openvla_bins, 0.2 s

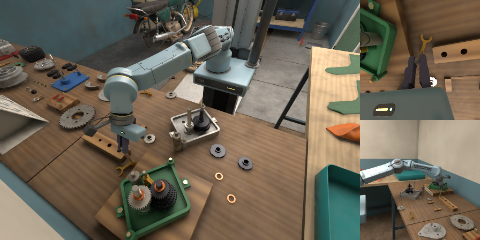R -183 87 527, -12 92 36, -86 -28 42, 9. Base. Camera 538, -3 -69 -72

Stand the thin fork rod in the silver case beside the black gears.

128 128 128 128 128 130 1 128 128 128
